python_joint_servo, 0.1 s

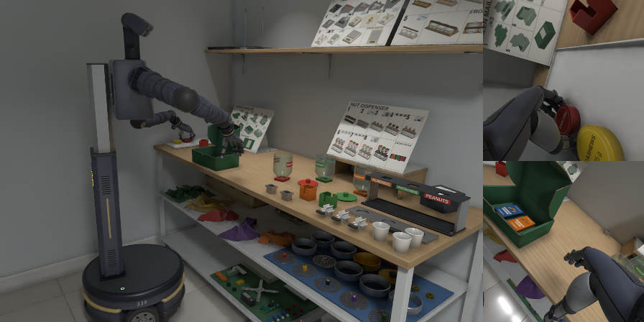R joints 65 75 -92 117 70 -32 15, 447 -252 908, -8 11 -99, 83 56 0, 96, tips 15 -12 123, 21 106 124, 4 106 126, -12 107 122, -28 103 103. L joints 5 33 33 70 42 -53 -66, 469 651 801, 10 41 -91, -97 23 0, 51, tips 15 -15 124, 21 -81 125, 4 -80 125, -12 -75 122, -27 -77 109. Torso joints 756. Base. Camera -178 -1884 1354, 38 89 -26, 92 -39 2
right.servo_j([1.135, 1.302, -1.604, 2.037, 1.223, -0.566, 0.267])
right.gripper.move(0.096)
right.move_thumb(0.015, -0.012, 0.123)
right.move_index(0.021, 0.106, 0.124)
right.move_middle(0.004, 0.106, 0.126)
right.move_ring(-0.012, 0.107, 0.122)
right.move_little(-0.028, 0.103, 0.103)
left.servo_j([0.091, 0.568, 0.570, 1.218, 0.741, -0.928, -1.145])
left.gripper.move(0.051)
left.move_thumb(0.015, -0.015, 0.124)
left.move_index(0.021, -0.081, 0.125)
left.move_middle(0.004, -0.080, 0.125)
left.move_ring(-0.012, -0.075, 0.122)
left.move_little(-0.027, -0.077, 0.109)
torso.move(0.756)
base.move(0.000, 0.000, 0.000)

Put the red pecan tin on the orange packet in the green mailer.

right.servo_j([1.135, 1.303, -1.604, 2.037, 1.223, -0.565, 0.266])
right.move_index(0.021, 0.105, 0.124)
right.move_little(-0.028, 0.105, 0.103)
left.servo_j([0.079, 0.584, 0.578, 1.283, 0.732, -0.982, -1.098])
left.gripper.move(0.036)
left.move_thumb(0.016, -0.031, 0.122)
left.move_index(0.020, -0.069, 0.124)
left.move_middle(0.004, -0.073, 0.124)
left.move_ring(-0.012, -0.073, 0.122)
left.move_little(-0.027, -0.075, 0.109)
